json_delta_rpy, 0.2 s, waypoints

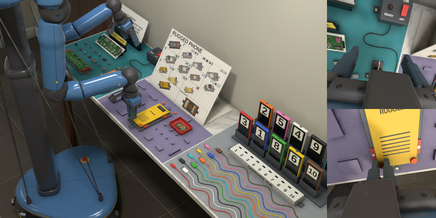R 344 -163 834, 0 0 -100, 45 -90 0, 12. L 402 269 968, 34 6 -94, 45 -89 11, 94. Base. Camera 189 -1775 2235, 14 75 -65, 98 -18 0

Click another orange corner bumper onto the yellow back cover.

{"right": {"position": {"x": 0.1, "y": 0.2, "z": -0.1}, "rotation": {"roll": 0.0, "pitch": 0.1, "yaw": -0.1}, "grip": 0.23}, "left": {"position": {"x": -1.3, "y": -1.0, "z": 0.1}, "rotation": {"roll": -0.1, "pitch": 0.0, "yaw": -0.2}}, "base": {"forward": -0.1, "left": 0.2, "turn_left": 0.0}}
